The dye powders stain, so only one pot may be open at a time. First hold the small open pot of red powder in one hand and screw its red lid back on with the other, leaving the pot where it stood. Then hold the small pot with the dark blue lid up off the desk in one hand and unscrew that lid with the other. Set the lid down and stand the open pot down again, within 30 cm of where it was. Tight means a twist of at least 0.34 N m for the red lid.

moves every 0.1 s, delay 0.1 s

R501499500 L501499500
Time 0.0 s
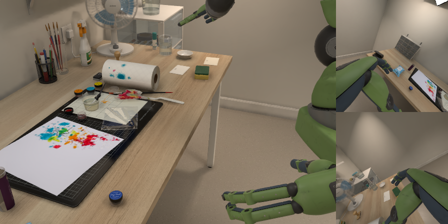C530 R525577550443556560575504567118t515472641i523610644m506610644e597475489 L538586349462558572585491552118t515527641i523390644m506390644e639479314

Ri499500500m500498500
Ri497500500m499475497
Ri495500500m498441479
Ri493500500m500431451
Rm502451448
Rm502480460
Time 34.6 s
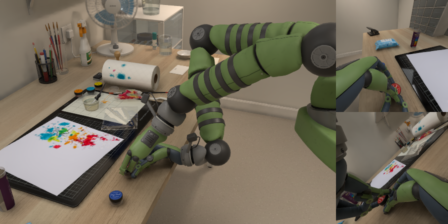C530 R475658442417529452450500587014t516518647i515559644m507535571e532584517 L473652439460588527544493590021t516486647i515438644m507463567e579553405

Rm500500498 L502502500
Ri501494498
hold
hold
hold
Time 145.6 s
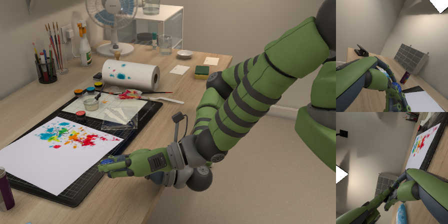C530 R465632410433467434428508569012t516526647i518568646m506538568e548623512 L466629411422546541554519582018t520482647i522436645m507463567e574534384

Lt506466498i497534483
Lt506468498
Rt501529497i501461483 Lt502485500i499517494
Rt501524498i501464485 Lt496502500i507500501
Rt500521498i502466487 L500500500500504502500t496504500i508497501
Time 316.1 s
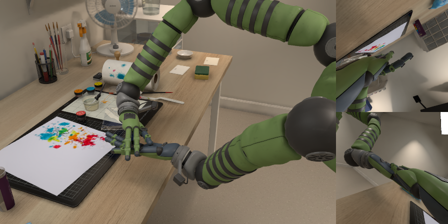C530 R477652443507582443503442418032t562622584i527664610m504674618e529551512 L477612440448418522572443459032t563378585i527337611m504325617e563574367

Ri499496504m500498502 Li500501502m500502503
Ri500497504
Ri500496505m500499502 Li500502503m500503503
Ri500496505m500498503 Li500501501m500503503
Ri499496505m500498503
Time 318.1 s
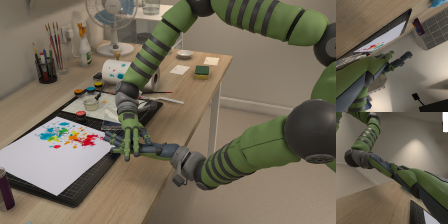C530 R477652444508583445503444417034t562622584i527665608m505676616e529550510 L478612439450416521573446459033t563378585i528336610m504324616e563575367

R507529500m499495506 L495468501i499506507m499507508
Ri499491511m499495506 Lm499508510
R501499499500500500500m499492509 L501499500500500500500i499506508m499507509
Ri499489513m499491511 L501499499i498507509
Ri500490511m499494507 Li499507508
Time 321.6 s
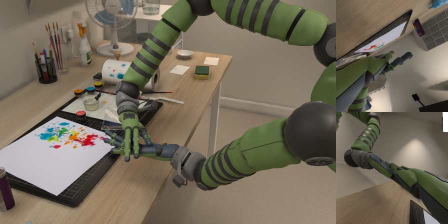C530 R477652444508583445503444417031t562622584i527662612m505674618e528549510 L477612439449416520573445459032t563378585i528334607m504329620e563576367

Li500506507
Lm500500501
Li499508509m500500501
Li499508509
Ri499493508 Li499508509m500503504
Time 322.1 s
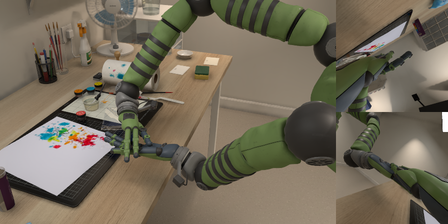C530 R477652444508583445503444417032t562622584i527664611m504674619e528550510 L477612440449416520573445459032t563378585i528336610m505325617e563576367

Li499507508
R504517501i499493508 L498484499i499507508m499504505
R504519501 L497482500501500502500m499504505
R505521501504500499500 L497480500m499504505
R505523502i499493508 L497478500502500503500m499504506
R506524502 L496475500m499505506
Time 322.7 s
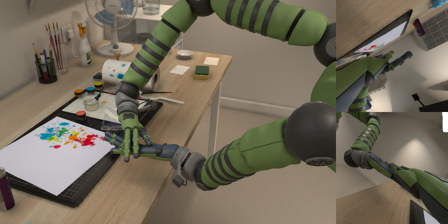C530 R477652444508583445503444417031t562622584i527663612m504674619e528550510 L477612440449416521573446459031t563378585i527338613m504325617e563576367

R506526501505500499500 L496473499503499503500i499506506
Rm499495506
Li499505506m499506507
R506526501504500498500i499492509
Ri499492510 Lm499507508
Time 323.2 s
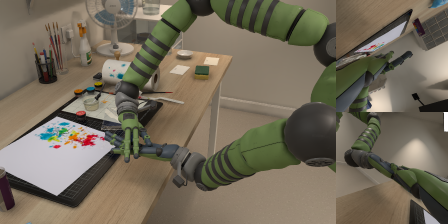C530 R477653444508583445504445417032t562622584i527663611m504675617e528549509 L478612440450416520573446459031t563378585i527339613m504325617e563576367

Rm499494508
R501499500500500500500i499491511 L501499499500500500500
R501499500i499488513 Lm500507508
Ri499489512m500494507 Li500507509
Ri499489510m501496504 Li501504505
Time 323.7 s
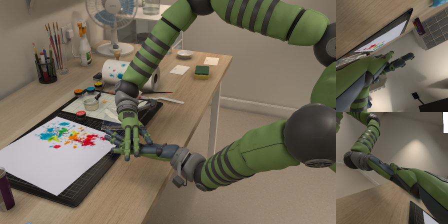C530 R477651444508583444504444417030t562622584i527660615m503672621e528548509 L478612440451415520574447458028t563378585i526340615m503330622e563577367

Ri499494506 L501499498i500505505
Ri498496504 Li499510510
Ri498500500 Li500504504m500495495
Ri498501499m499499500 Lm500494494
Ri498502498m499499500 Li500500499m500495494
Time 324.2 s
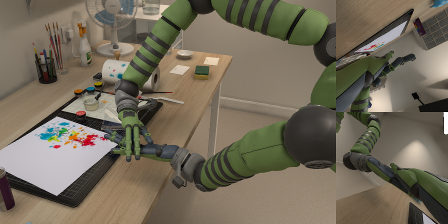C530 R477650443507583444506444417025t562622584i527653622m505670624e528548509 L478613440451415520574447458026t563378585i527342618m504331625e563578367

Ri499503497m499499499 L501496497i499501499
Ri499503497m499500498 Li499501499
Ri499503497m498500498 Li499501499
Ri500503496m498501496 Li500501499
Ri500503496m498502495 Li500502499
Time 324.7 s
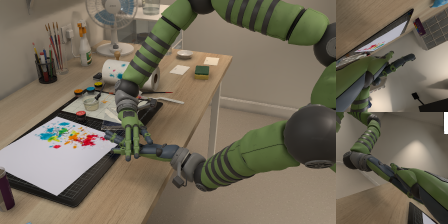C530 R477650443507583444505444417028t562622584i526658617m505672622e528548509 L478613440450416520574447458030t563378585i527339615m504327619e563577367

Ri500504495m498502495 Li500501498
Ri501504496m498500497 Li499501497
Rm499499499 Li500501498
Rm501498502 Li500499498
Ri501499501m501499503 Li500498498
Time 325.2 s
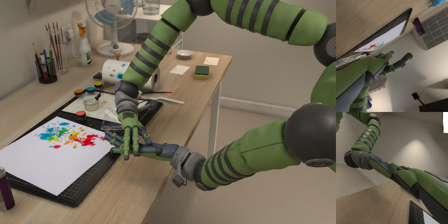C530 R477652444508583445504444417033t562622584i527666608m503673616e528549509 L478612440450416521574446459030t563378585i527340612m504325618e563576366

Li500499499m500501502
Ri500498502m501498504 Li500498499
Ri500496504m501499502 Li500500501
Ri500496505
Ri500497504m500500501 Li500501502m501502502
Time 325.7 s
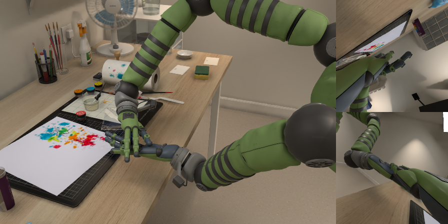C530 R477652444508583445504445417031t562622584i527664610m504672620e528549509 L478613440450416521573446459031t563378585i527338610m504325618e563577366

Ri500497504 Li500501502
Ri500498503 Li500502504
Rm500502499 Li500500501m500502502
Rm500502498 Li500500501
Ri499499501
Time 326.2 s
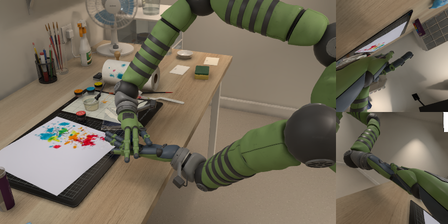C530 R477652444508583445504445417031t562622584i528662613m504673620e528549509 L478613440450416520573446459030t563378585i527339613m504326619e563577366

Ri499499500m500502497 Li500499500
Rm500501499 Li500499500
Lm500499500
Ri500498502m500498502 Li500499499
Rm500496504 Li500501501
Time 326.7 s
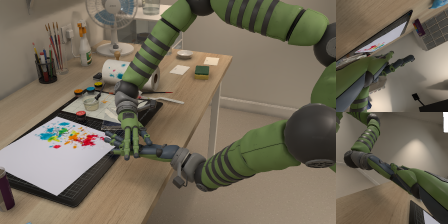C530 R477652444508583445504444417033t562622584i527661612m504678615e528549509 L478613439450416520573446459032t563378585i527335610m504327620e563577366

Ri500498502m500496504 Li500502502m500503503
Ri500498502m500497503 Li500501501m500504504
R502502500m500498503 L501496500m500503503
R502503500i499499502 L500495500i500501501m500499499
R503505499 L500494500
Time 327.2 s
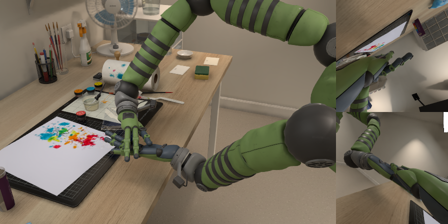C530 R477652444508583445504445417030t562622584i527660614m504673619e528549509 L478613440450416521573446459031t563378585i527336610m504328621e563577366

L500492500m500499498
R503507500i500501499 L500491500501500501500i500503502m500499499
R503507500i500502499 L499490500m500501500
R503509500i501501499 L498489500i499503503m500501501
R504509500502500500500m500499501 L498488500i499503503
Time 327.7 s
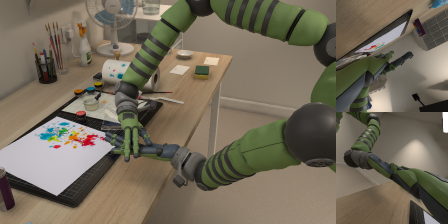C530 R477652443508583444504444417032t562622584i527663611m504674619e528550509 L478612440449416521573446459032t563378585i527338612m504324616e563576366

R504511500i500496505 L498487500m500502503
R504512500i500494507 L498486500m500503503
R504514500 L498485500i500502503m500504504
R504515500i500493507 L497484500i500501502m500504504
R505517500503500500500i499493508m500501499 L497483500501499501500m500503504
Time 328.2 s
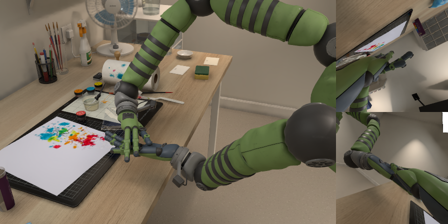C530 R477652443509583444504444417032t562622584i527665609m504673620e528549509 L478612440450416521573446459031t563378585i527339612m504325617e563576366

R505518500i499492508 L497482501m501504504
R505519501i499492508 L497481501m501504505
R505520501i499492508 L497480501m501502503
Ri499491508 L497480501502500501500
R505521500504501500500 L497480500i499503504m500502504
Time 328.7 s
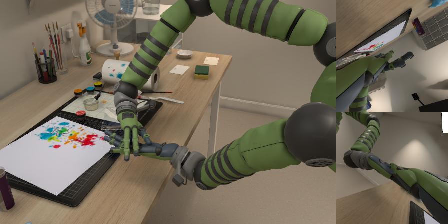C530 R477652443509582444504443418033t562622584i528665609m504674619e528550509 L477612440450416521573446459031t563378585i527337611m504327619e563576366

Ri499493505 L496480500m500504505
R506519499i499496502 Li500503505m499506508
Ri500498500m499496504 Lm499509511
Ri500499501m499495506
Ri500499502m499495506 Lm498506508
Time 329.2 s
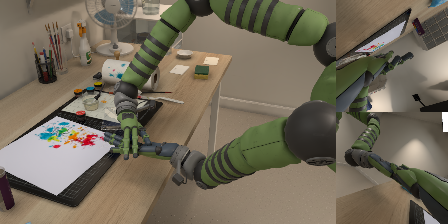C530 R477652443508583444504444417032t562622584i526659612m504678613e528549509 L477612440449417522573444460034t563378585i527335609m505323615e563575366

Rm499496505 Li499504505m498506508
Li499504506
R506520499i500498504m500495507 L497480501
R506521499i501497505m500494508 L497479501m499509510
R506522499 L497477501504499504500i499506508m499510510
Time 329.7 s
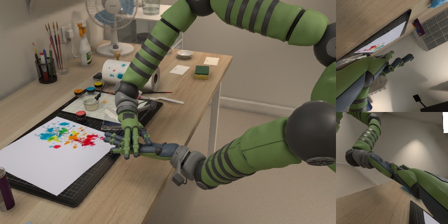C530 R477652443508583444504444417034t562622584i527662610m504679612e528549509 L477612440448417522572444460034t563378585i527335609m504323616e563575365

R506523499m499492510 Li499507508m499509510
R506524499i500496505m499492510 L496475500m499510510
R506525500i500496506m499491511 L496474500m499508508
R506525500503498498500m499491511 Li500504504m500510509
R505525501503496498500m499490512 Lm500508507
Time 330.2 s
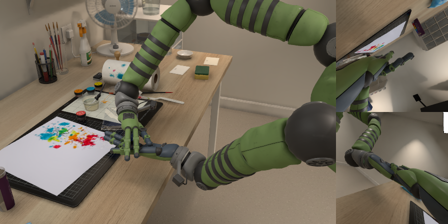C530 R477652443507583444504444417032t562622584i528663611m504676617e528549509 L477612440449417522573445460030t563378585i527339614m503325619e563576366

R505525500503493498500i499496506m499490511 L495473500i500503503m500507506
R505525500504491498500i499495507 Lm500504502
R505524500504490498500e487520481 Lm500506504
R505525500505490499500i500490512e486519479
Ri500489514m501494507e489516483 L495475500503500503500i498507508m499503502
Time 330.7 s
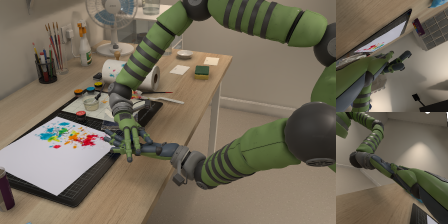C530 R476652443514582445512443419033t562622584i527668605m503672621e525552505 L477612440449416521573445459029t563378585i528336610m505332622e563576366

Ri500489513 Lm498500501
Ri501489512m502495506 Lm498499500
Li497507508m499499501
Ri501491510 Li496507509
Ri501492509m502494507
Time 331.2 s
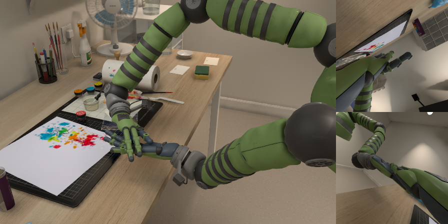C530 R476652444516582445515443419031t562622584i526662612m503673620e524553502 L477612440449416520573445459030t563378585i529336610m504329619e563576366

Rm502494506 L495474499i496508509m499502504
R507525499i501492509m502494506 L495473500i495510511m499503504
R507525499505497500500 Li495510512m499504505
R507525500505494500500e490516485 L495473500i495509511m499504506
R506526500505490500500i501491510e487519477 Lm499504506
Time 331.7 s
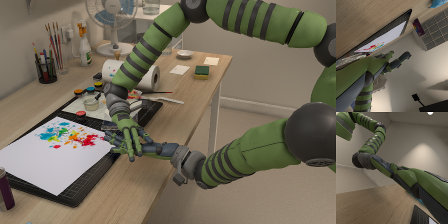C530 R476652444517582446516443419031t562622584i527663611m504672620e524553502 L477612440449416520573445460031t563378585i528337611m504326618e563576366

R505526499505488499500e484522470 Li495509511m499504505
R505526499505486499500e482526466 Li495508509m499505506
R505526499505485499500e485527468 Li495509510
R506526499505488499500i501491510e488526475 Lm500504505
Li495509509
